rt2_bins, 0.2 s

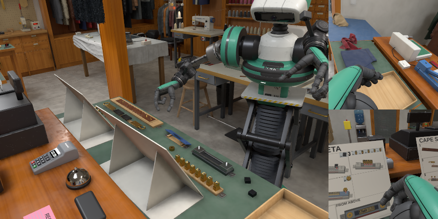R 485 -348 1035, 60 27 -75, 57 -80 17, 17, tips 15 24 124, 16 68 125, 6 43 74, -10 41 66, -21 39 59. L 528 148 1226, 62 -47 -63, -58 -81 4, 96, tips 15 12 123, 21 -106 124, 4 -106 125, -13 -107 122, -28 -104 102. Camera 1339 214 1499, -76 -50 -42, -53 85 -5

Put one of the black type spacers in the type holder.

0 134 159 108 127 135 144 199 128 128 128 128 128 128 128 128 128 128 128 128 128 128 128 128 128 128 128 128 128 0 128 128 128 128 128 128 128 128 128 128 128 128 128 128 128
